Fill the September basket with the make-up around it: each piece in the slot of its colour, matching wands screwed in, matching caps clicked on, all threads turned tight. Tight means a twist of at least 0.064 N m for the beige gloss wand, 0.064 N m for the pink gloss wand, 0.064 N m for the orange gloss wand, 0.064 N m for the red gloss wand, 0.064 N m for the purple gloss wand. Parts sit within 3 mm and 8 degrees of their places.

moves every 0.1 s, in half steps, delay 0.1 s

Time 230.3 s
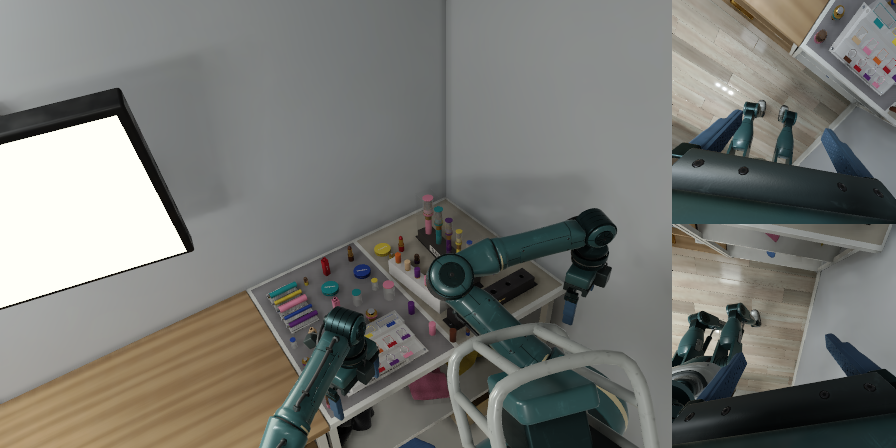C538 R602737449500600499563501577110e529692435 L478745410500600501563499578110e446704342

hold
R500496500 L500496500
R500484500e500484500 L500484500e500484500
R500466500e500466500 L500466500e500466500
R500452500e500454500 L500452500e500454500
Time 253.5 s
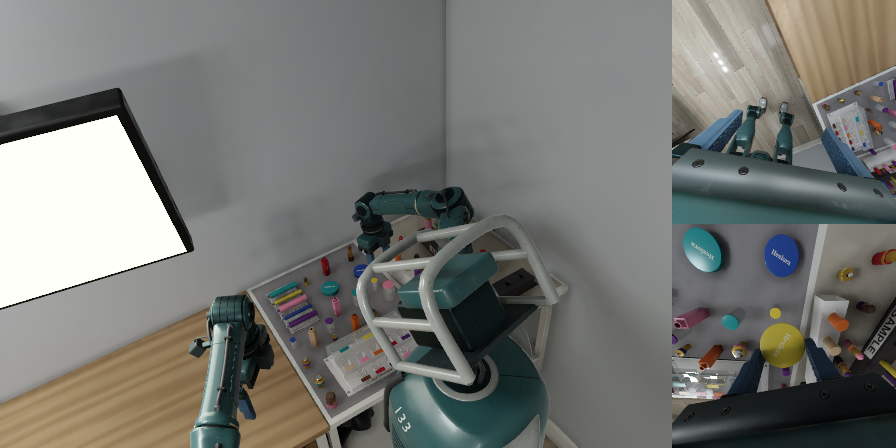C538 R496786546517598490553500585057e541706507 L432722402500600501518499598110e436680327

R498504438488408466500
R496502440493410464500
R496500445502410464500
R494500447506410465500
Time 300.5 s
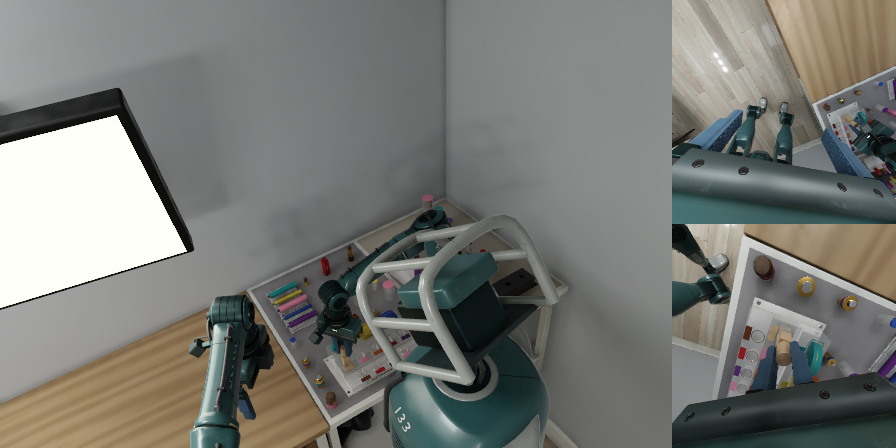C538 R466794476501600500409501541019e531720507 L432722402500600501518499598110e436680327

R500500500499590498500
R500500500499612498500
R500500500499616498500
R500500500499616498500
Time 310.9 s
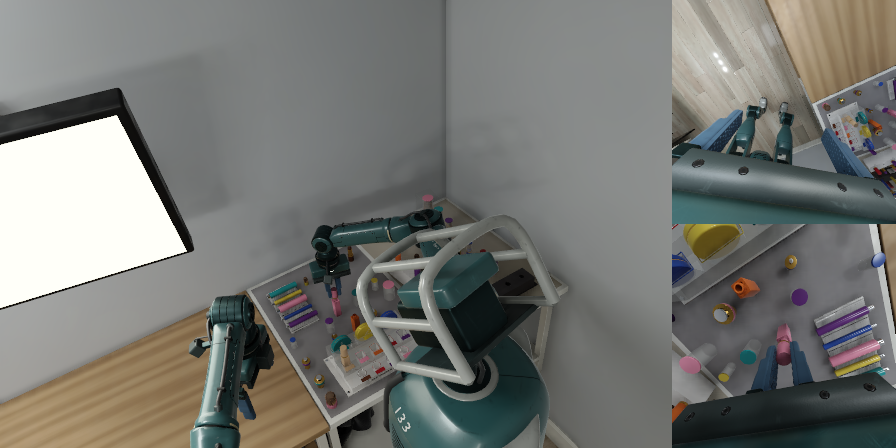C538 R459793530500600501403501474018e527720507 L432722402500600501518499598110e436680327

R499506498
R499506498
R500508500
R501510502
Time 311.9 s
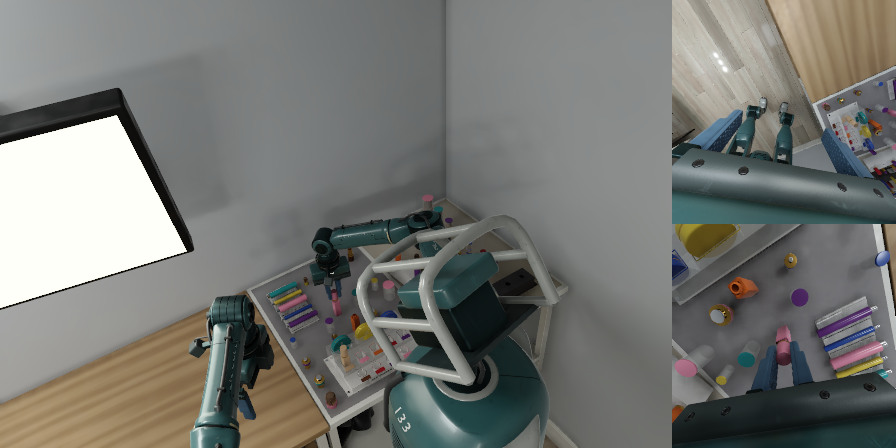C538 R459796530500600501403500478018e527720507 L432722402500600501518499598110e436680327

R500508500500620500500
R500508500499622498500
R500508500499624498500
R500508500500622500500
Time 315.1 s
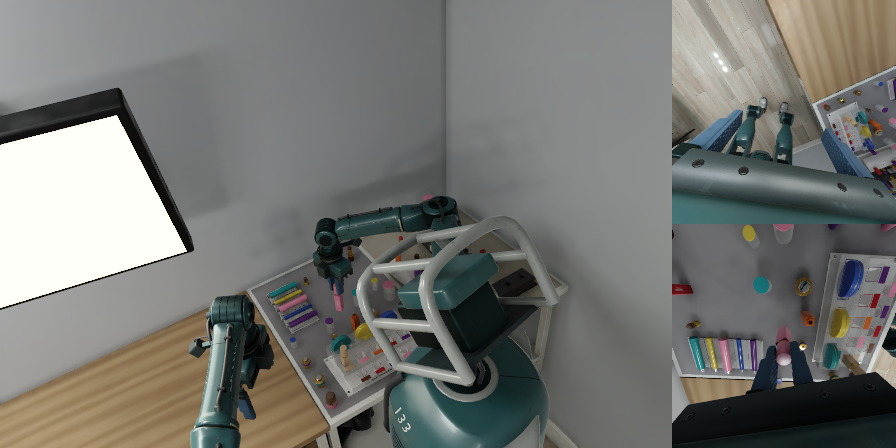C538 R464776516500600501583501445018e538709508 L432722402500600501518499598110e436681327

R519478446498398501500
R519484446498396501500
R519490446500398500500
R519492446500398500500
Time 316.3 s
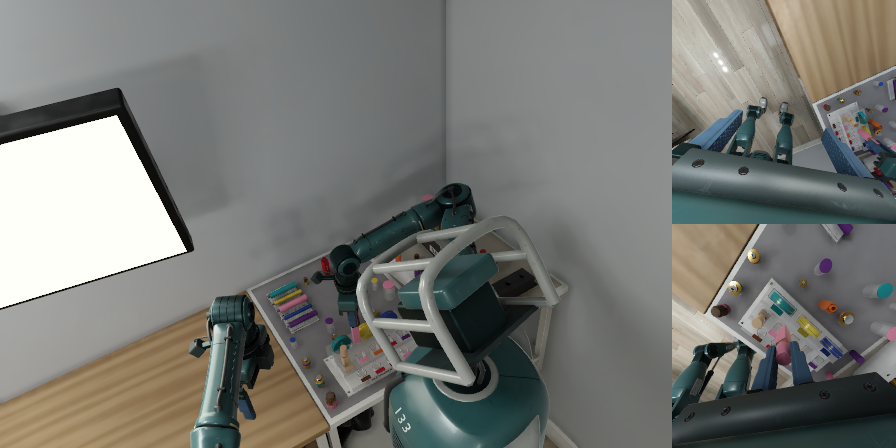C538 R475777483500600500496500600018e543704507 L432722402500600501518499598110e436681327

R504528493500486500500
R501510498
hold
hold
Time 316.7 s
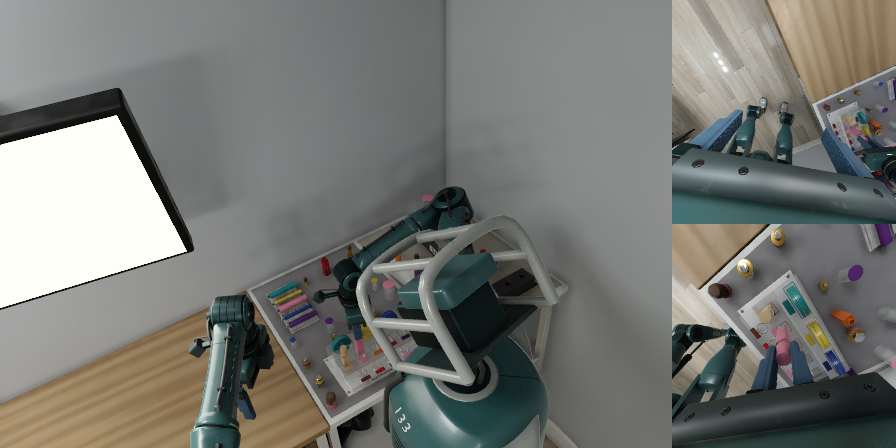C538 R476783481500600500485500599018e542705507 L432722402500600501518499598110e436681327

hold
R499502502
R499506502
R498510501499502498500
R498510501
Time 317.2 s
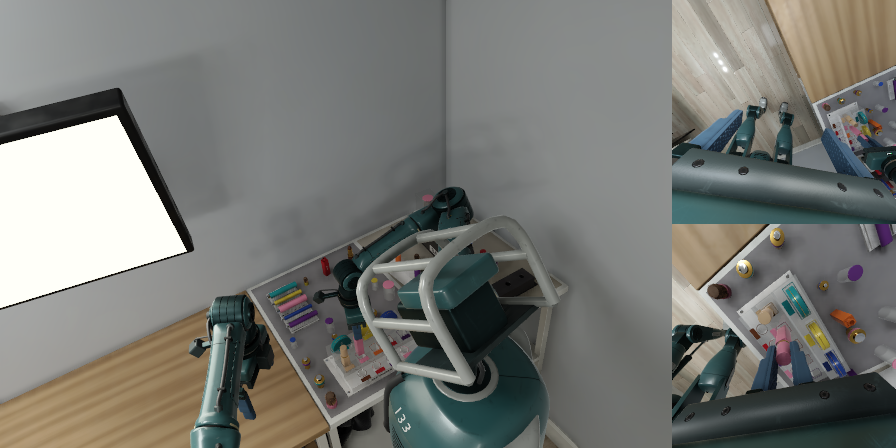C538 R476784481500600500486500599018e542706507 L432722402500600501518499598110e436681327

R500512500
R500518500
R500524500
R500528500
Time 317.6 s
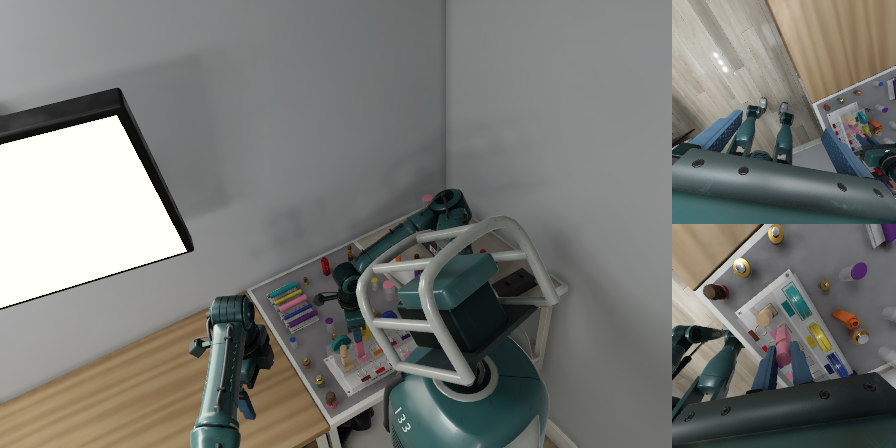C538 R476787481500600500487500599018e541707507 L432722402500600501518499598110e436681327

R500528500
R500528500
R500522500
R501512502
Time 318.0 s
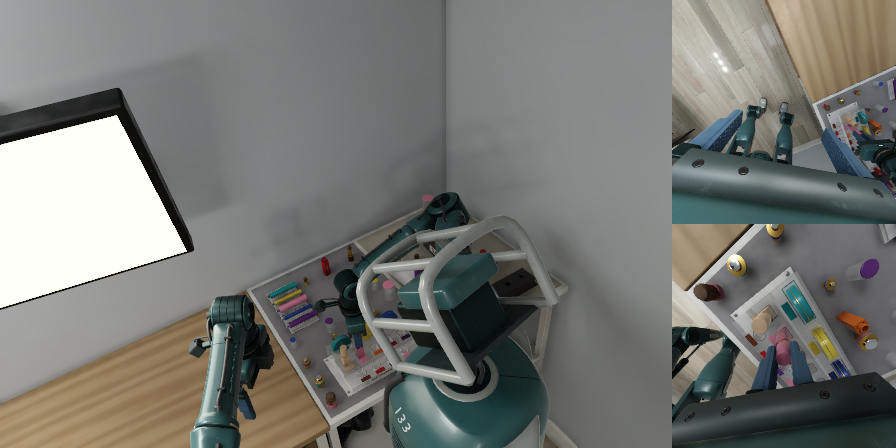C538 R476793481501600500487500599018e539710508 L432722402500600501518499598110e436681327

R500504500
hold
hold
R501504502502546499500
R501504502502594499500
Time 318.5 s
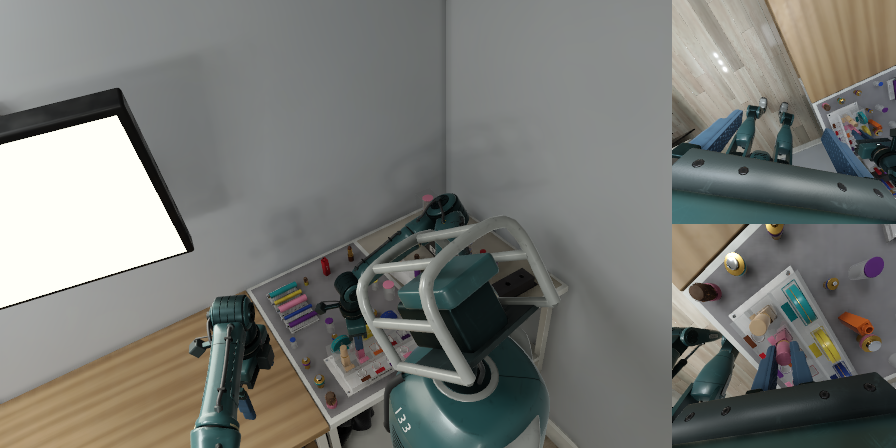C538 R476793481500600500487500599018e539710508 L432722402500600501518499598110e436681327

R501504502501614498500
R501504502499616498500
R501504502499616498500
R501504502501618498500
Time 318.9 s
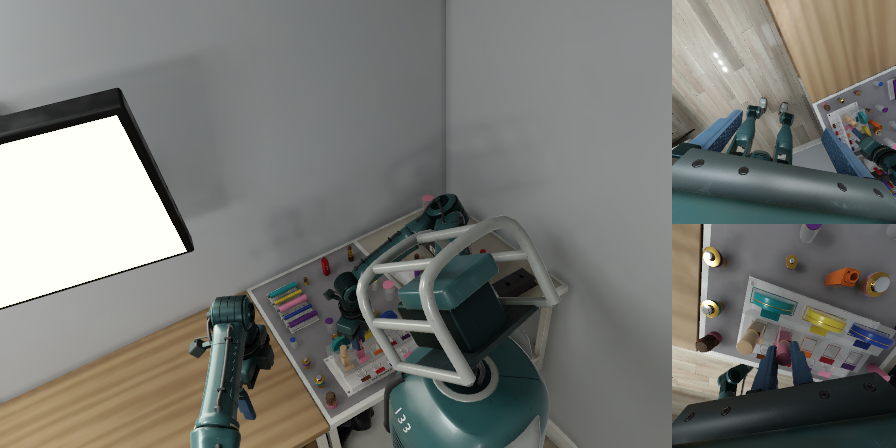C538 R476794481501600500565500576018e539710508 L432722402500600501518499598110e436681327

R500504500501616498500
R500504500499616498500
R501504502500616500500
R501504502500618500500
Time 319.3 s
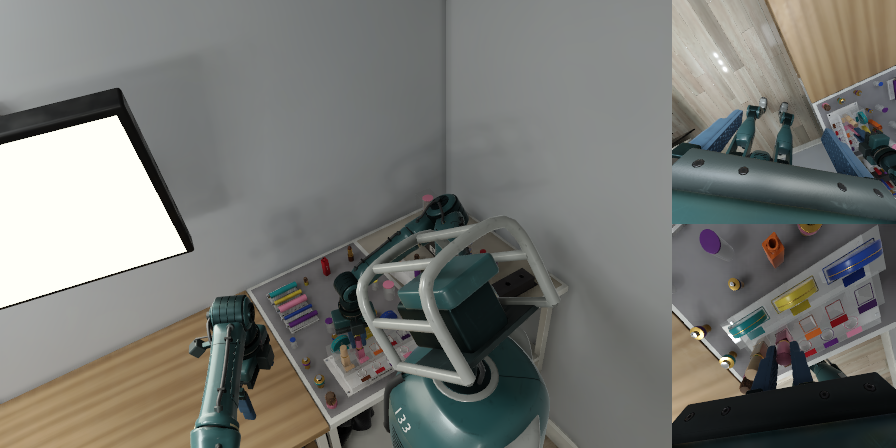C538 R476794481501600499600499502018e539710508 L432722402500600501518499598110e436681327

R500504500499618498500
R500504500499608498500
R500504500499570498500
R502502499500528500500
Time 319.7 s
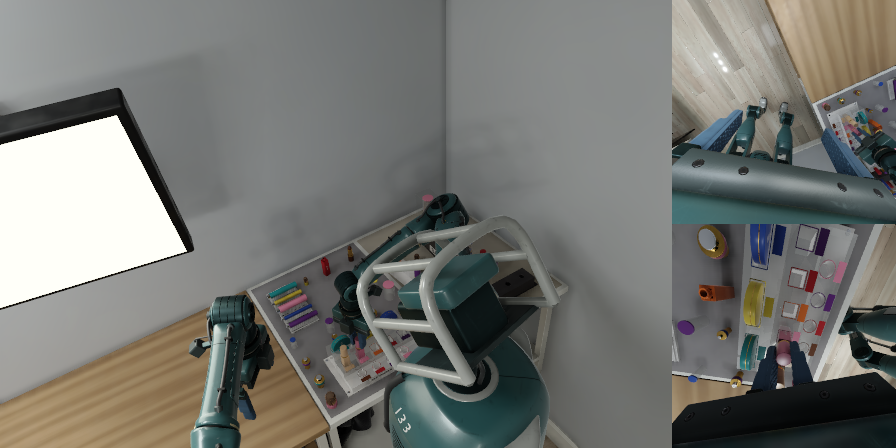C538 R476794481500600499572499430018e540710508 L432722402500600501518499598110e436681327

hold
hold
R500502500500500500510
R500502500500500500507
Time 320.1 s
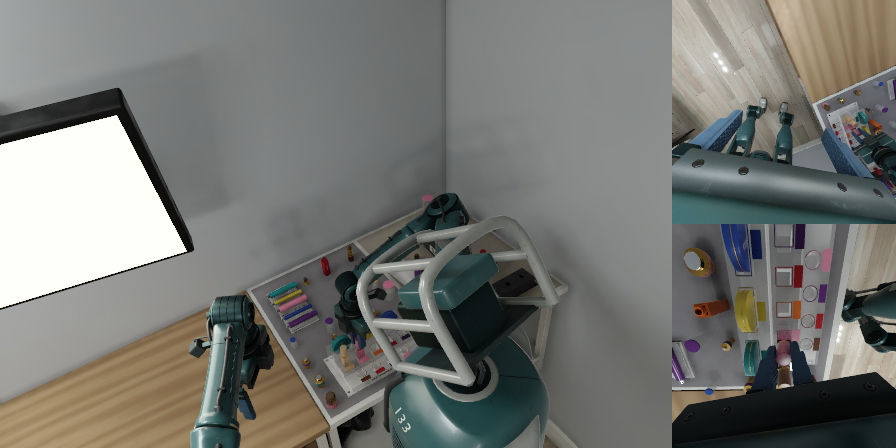C538 R476794481500600499568499427018e540710508 L432722402500600501518499598110e436681327

R500502500
hold
R500500500500492500500
R500500500500452500500
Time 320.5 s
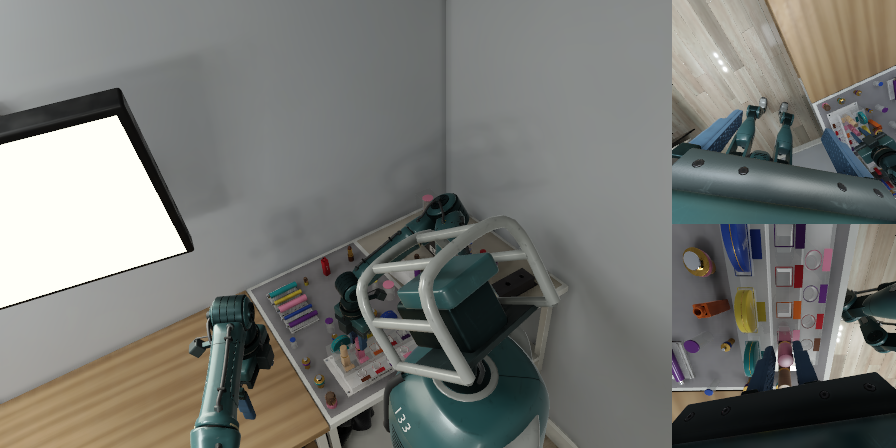C538 R476794481500600499568499427025e540710508 L432722402500600501518499598110e436681327

R500500500500408500500
R500500500500386500500
R500500500499382502500
R500500500499380502500
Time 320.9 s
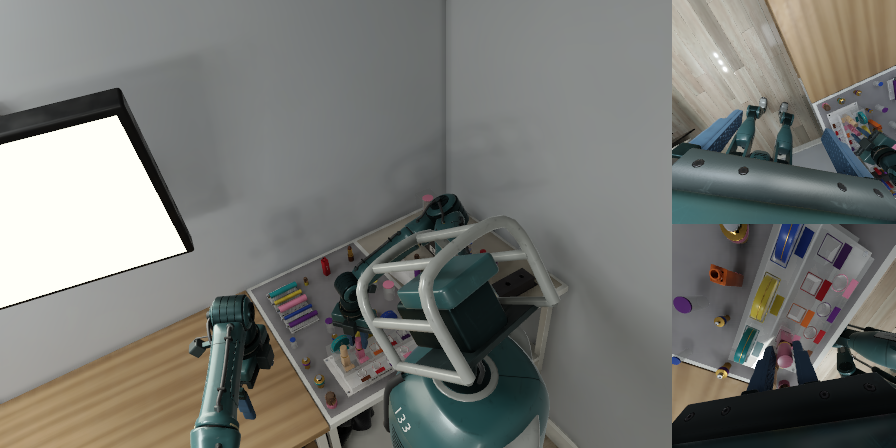C538 R476794481501600499599499484025e539710508 L432722402500600501518499598110e436681327

R500500500501382502500
R500500500500380500500
R500500500500380500500
R498500501501380502500
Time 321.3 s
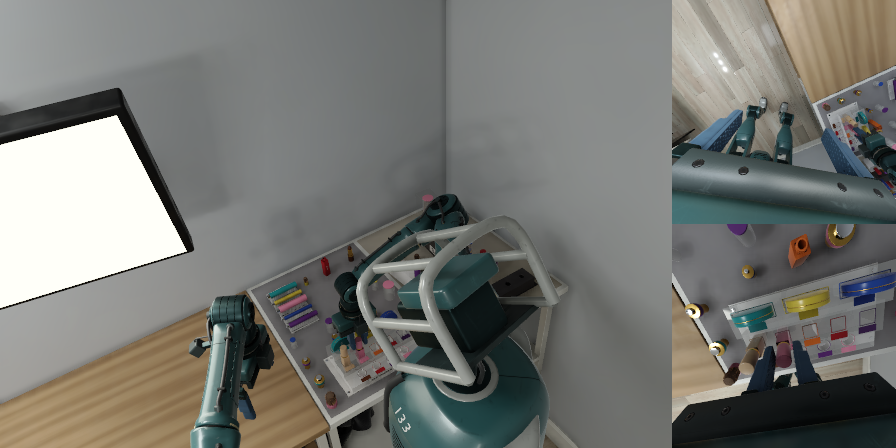C538 R476794482501600500576499565025e539710508 L432722402500600501518499598110e436681327

R498500501501380502500
R500500500501380502500
R500500500498380501500
R500500500500380500500
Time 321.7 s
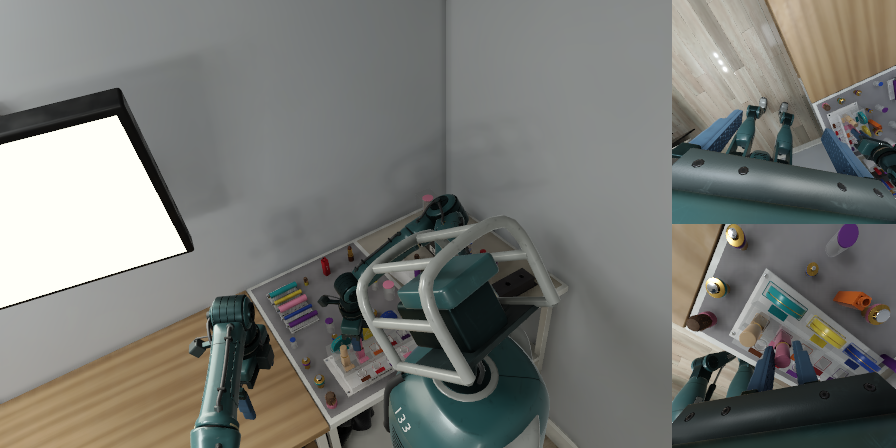C538 R476794482500600501498499600025e539710508 L432722402500600501518499598110e436681327

R500500500501382502500
R499500498499382502500
R500500500501382502500
R500500500501380502500
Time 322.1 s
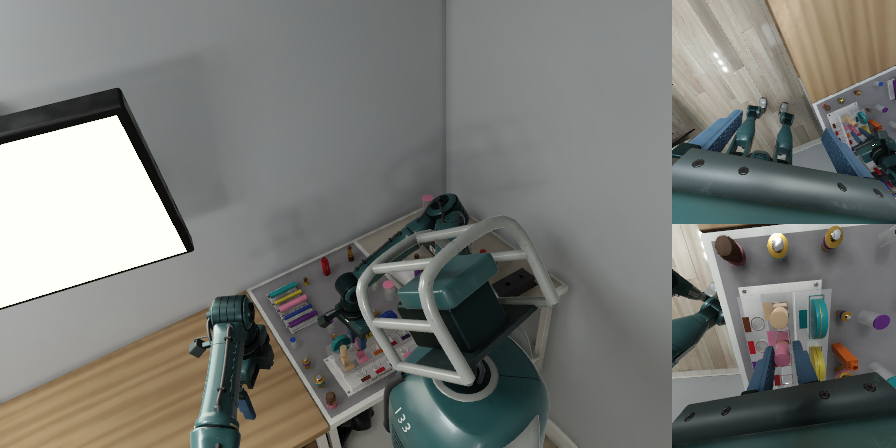C538 R475794481499600500423499564025e540710508 L432722402500600501518499598110e436681327

R500500500500380500500
R500500500500380500500
R502500499501382502500
R502500499499382502500
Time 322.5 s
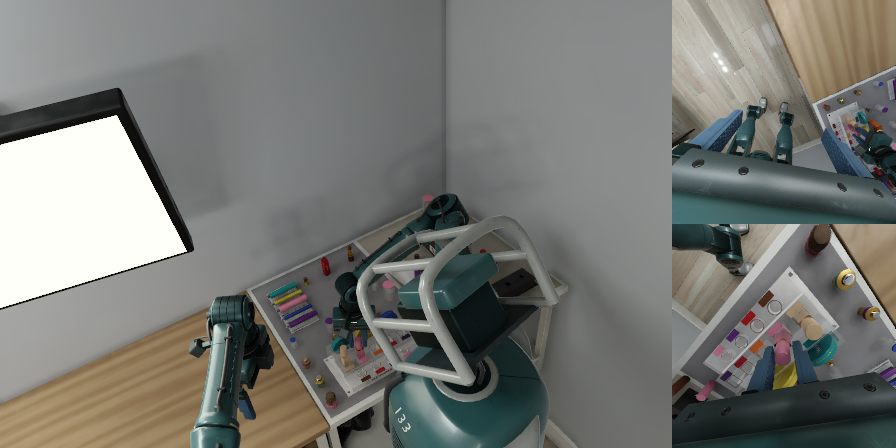C538 R475794481499600500402499481025e540710508 L432722402500600501518499598110e436681327

R500500500501382502500
R498500501501382502500
R500500500501380502496
R500500500499380502500
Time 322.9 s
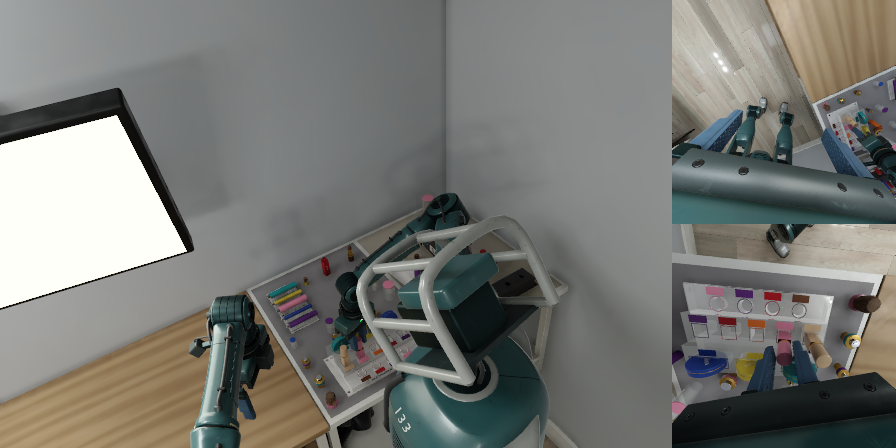C538 R476794481499600499451499413025e540710508 L432722402500600501518499598110e436681327

R500500500499388502496
R500500500500428500500
R500500500500472500496
hold
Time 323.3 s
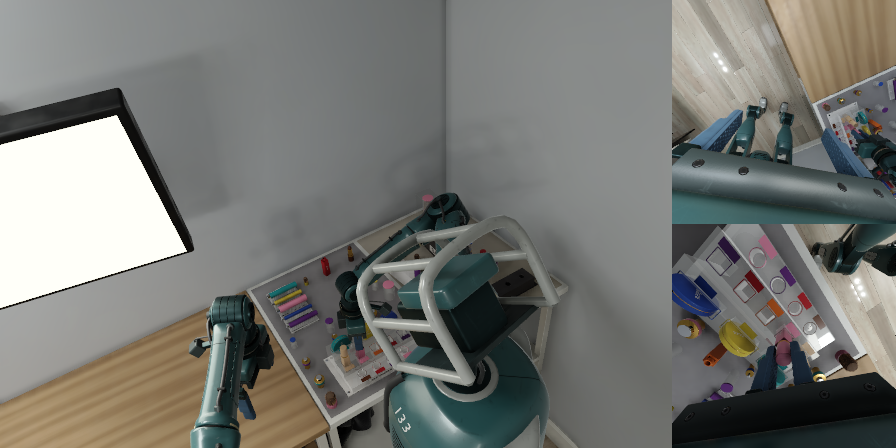C538 R476794481500600499513499401019e540710508 L432722402500600501518499598110e436681327

hold
R502500499500550500500
R502500499499598498500
R500500500499616498500
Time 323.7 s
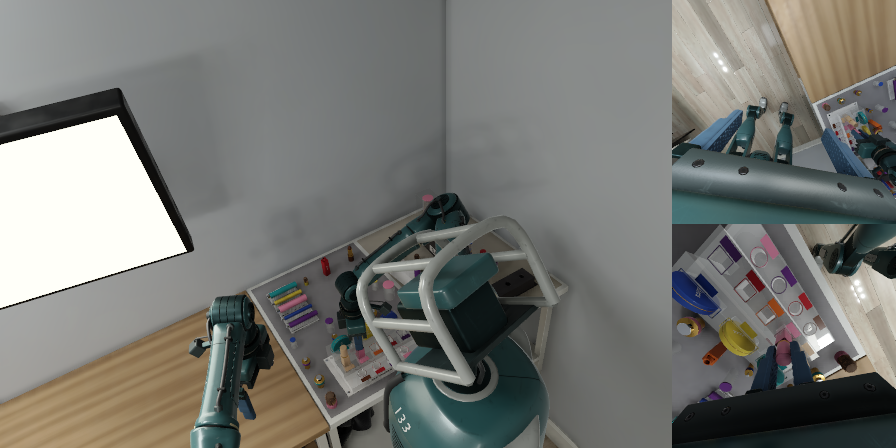C538 R476794481499600499500499400019e540709508 L432722402500600501518499598110e436681327

R500500500501618498500
R499500498501620498500
R500500500499620498500
R500500500499620498500
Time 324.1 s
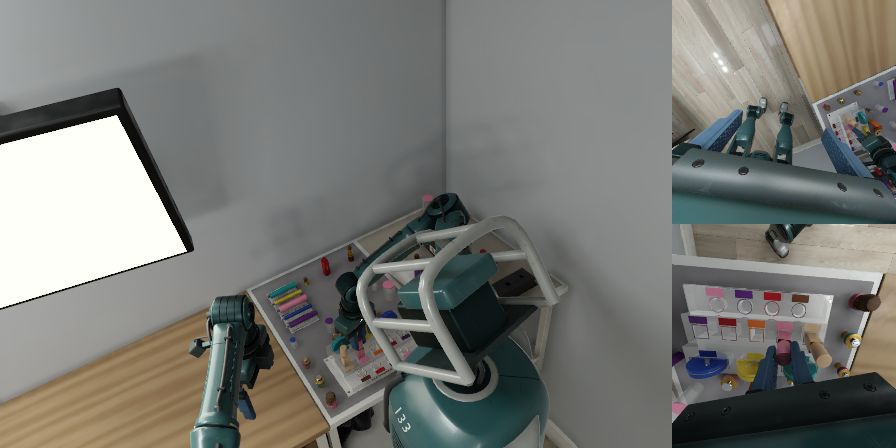C538 R476794481499600500418499443019e540710508 L432722402500600501518499598110e436681327

R500500500499620498500
R499500498500620500500
R498500499500620500500
R498500501499618498500
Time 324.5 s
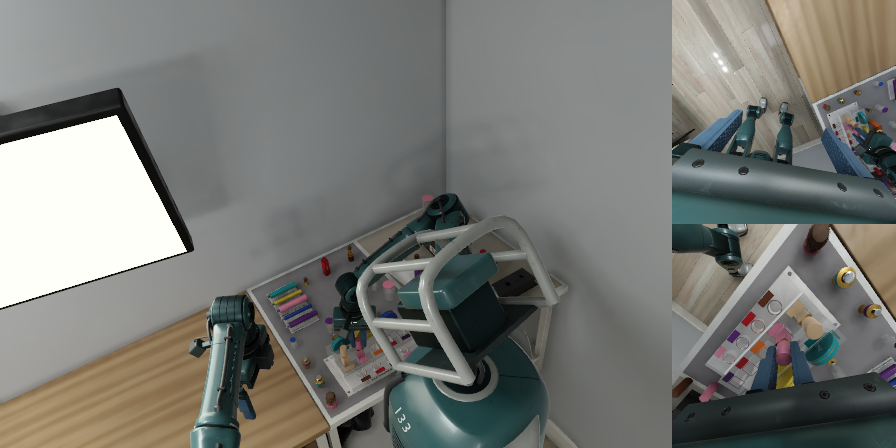C538 R476794481499600501404499527019e540710508 L432722402500600501518499598110e436681327

R498500501499618498500
R498500501500620500500
R498500501500620500500
R498500501500620500500
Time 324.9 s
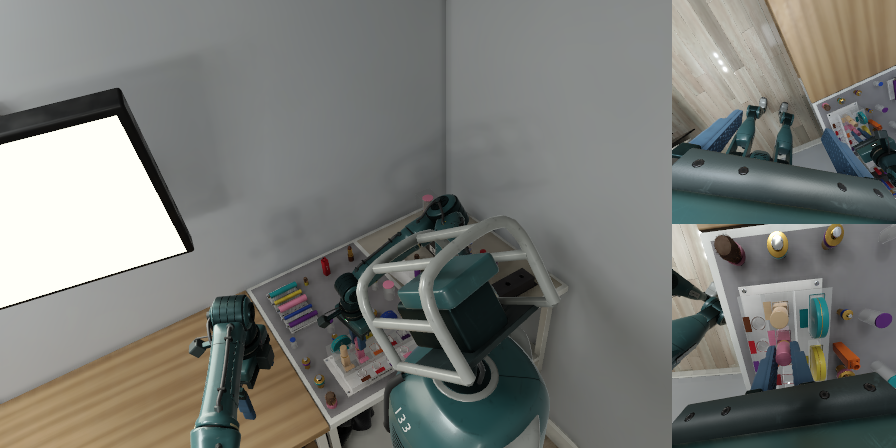C538 R476794481501600500458500591019e539710508 L432722402500600501518499598110e436681327

R498500501502620499500
R498500501502618499500
R499500502500620500500
R499500502500620500500
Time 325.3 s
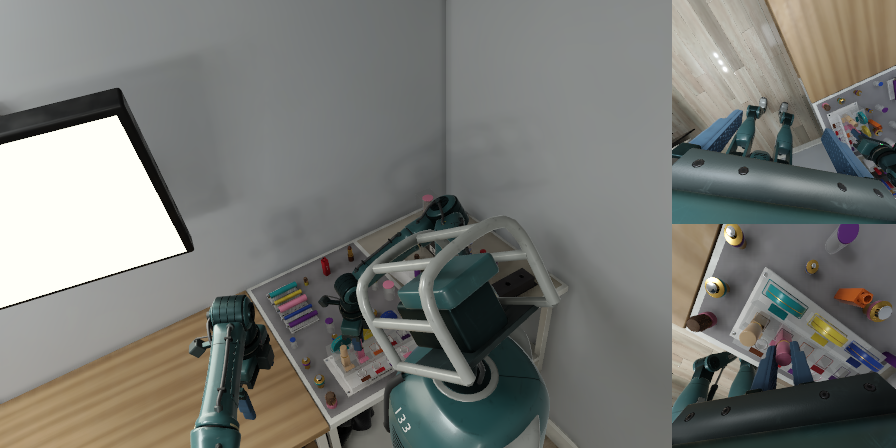C538 R476794481501600500543499590019e539711508 L432722402500600501518499598110e436681327

R499500502499620498500
R499500502501618498500
R499500502502618499500
R501500502502620499500
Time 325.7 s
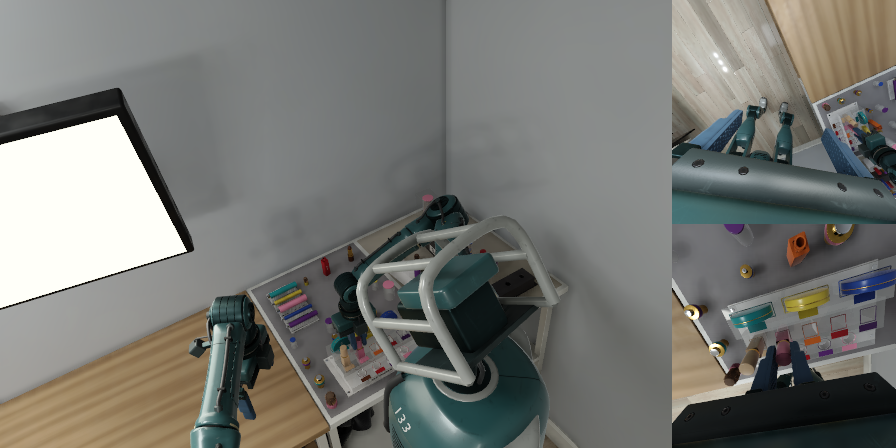C538 R476794481502600499597499525019e539711508 L432722402500600501518499598110e436681327

R501500502502620499500
R501500502501618498500
R501500502501610498500
R501500502500572500500
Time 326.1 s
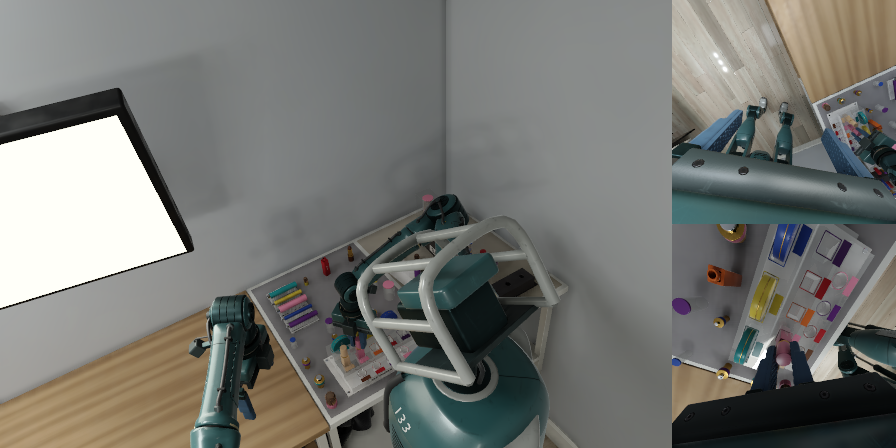C538 R476794481501600499582499443019e540710508 L432722402500600501518499598110e436681327

R501500502500530500500
R500500500
hold
R500500500500500500510
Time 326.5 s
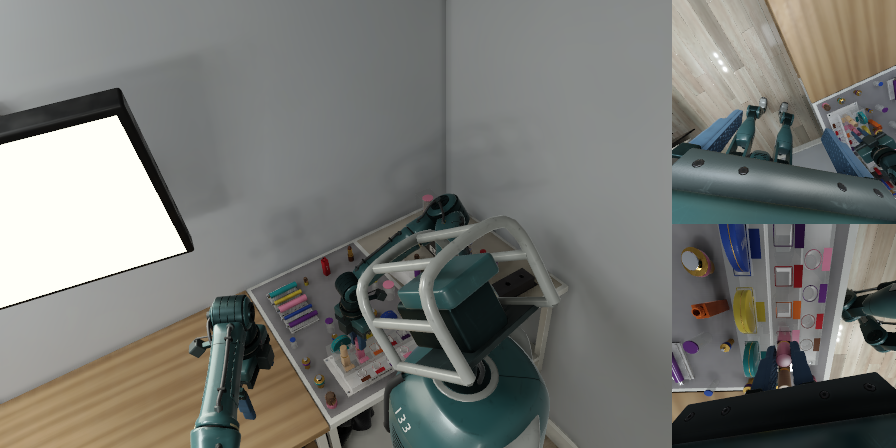C538 R476794481500600499568499426019e540710508 L432722402500600501518499598110e436681327

R500500500500500500507
hold
hold
R500500500500492500500
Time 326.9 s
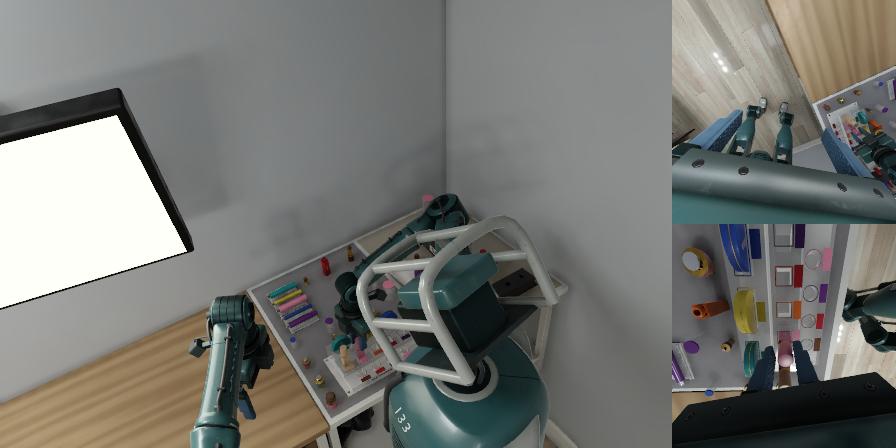C538 R476794481500600499568499426026e540710508 L432722402500600501518499598110e436681327

R500500500500458500500
R500500500500422500500
R500500500500404500500
R500500500500402500496
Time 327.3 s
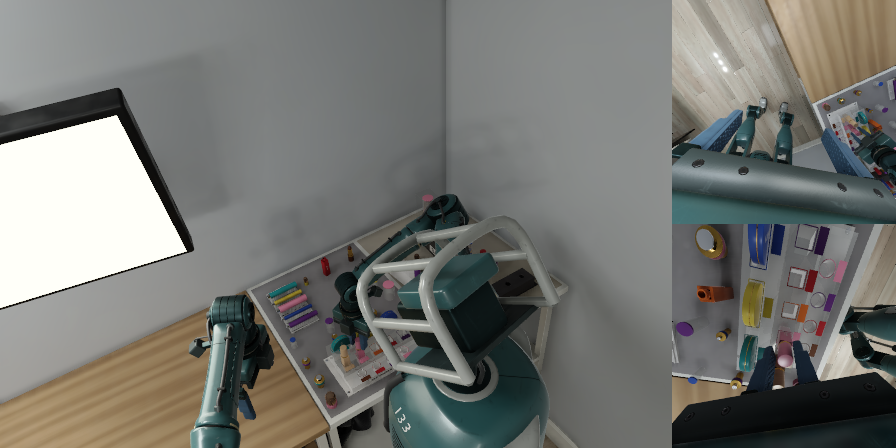C538 R476794481501600499590499457026e540711508 L432722402500600501518499598110e436681327

R500500500499402502500
R500500500499408502496
R500500500500440500500
R500500500500482500496
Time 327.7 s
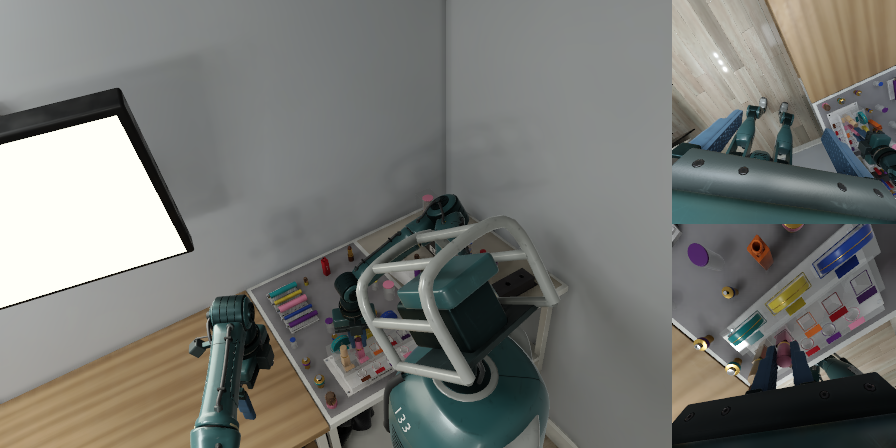C538 R476794481501600499597499523019e539711508 L432722402500600501518499598110e436681327

R500500500500534500500
R500500500499574498500
R500500500499592498500
R500502500499596498500
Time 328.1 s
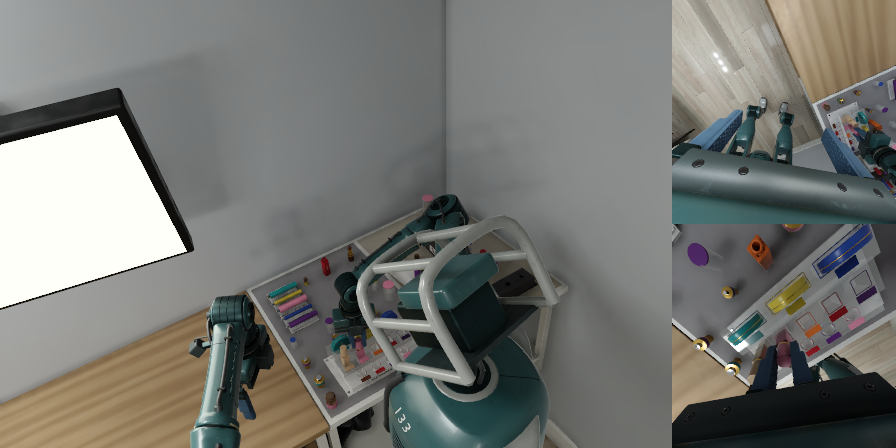C538 R476794482501600499600499492019e540710508 L432722402500600501518499598110e436681327

R499502498501596498500
R500500500501590498500
R501500502501558498500
R501500502499524498500
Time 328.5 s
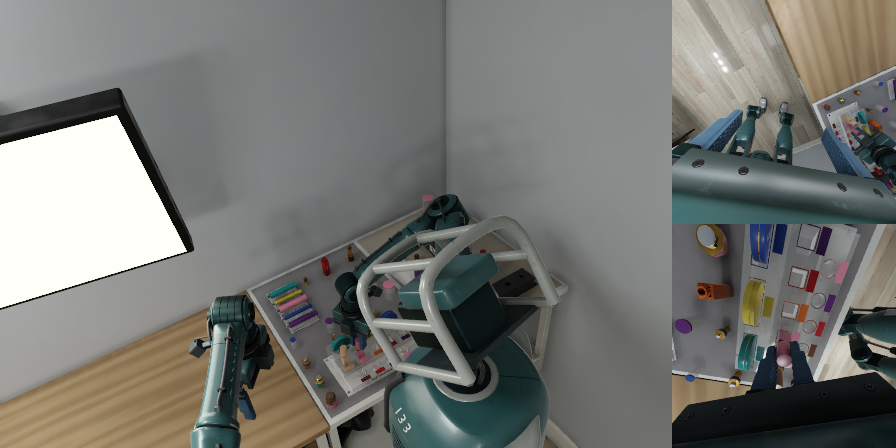C538 R476794481500600499575499433019e540710508 L432722402500600501518499598110e436681327

hold
hold
R501500502500486500500
R501500502500474500500
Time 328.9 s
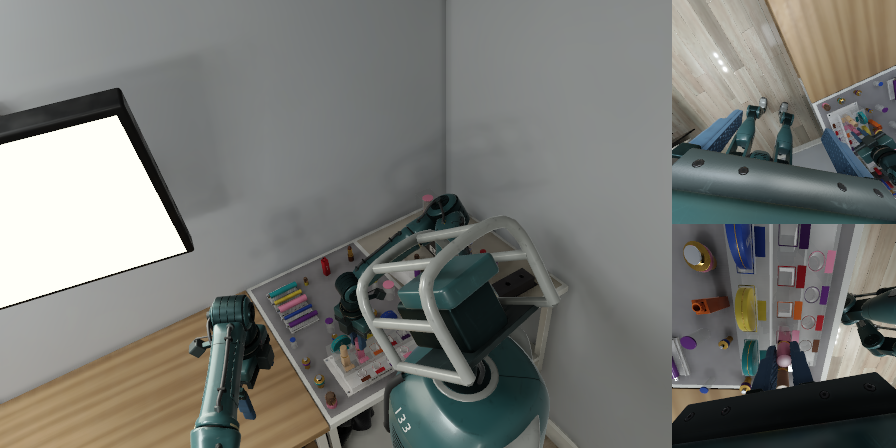C538 R476794481500600499572499431018e540710508 L432722402500600501518499598110e436681327

R500500500500480500500
R500500500500492500510
R500500500500498500508
hold
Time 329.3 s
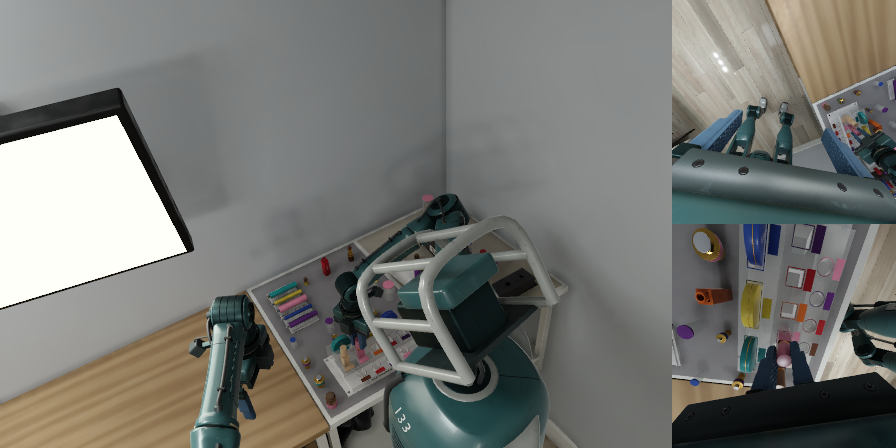C538 R476794481500600499580499440027e540710508 L432722402500600501518499598110e436681327

hold
hold
hold
R500474500
R502446499
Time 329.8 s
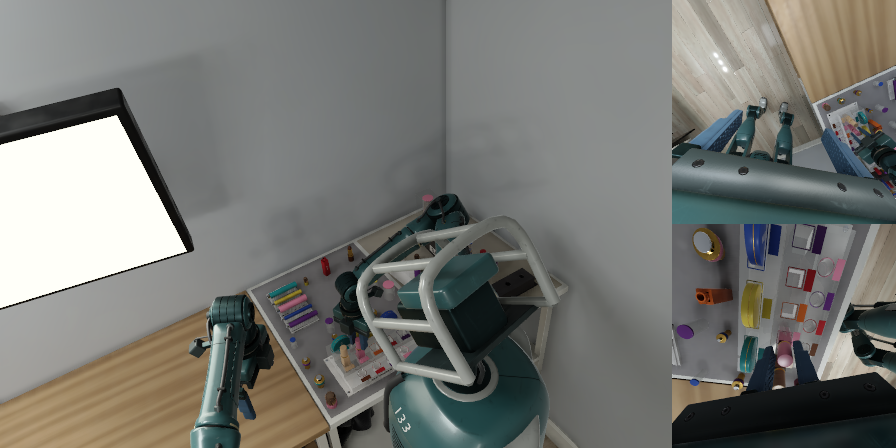C538 R476793481500600498580499440026e540709508 L432722402500600501518499598110e436681327

R516428504e529444498
R538432509500498500507e543422489
R570466516500496500500
R599506522502496499500
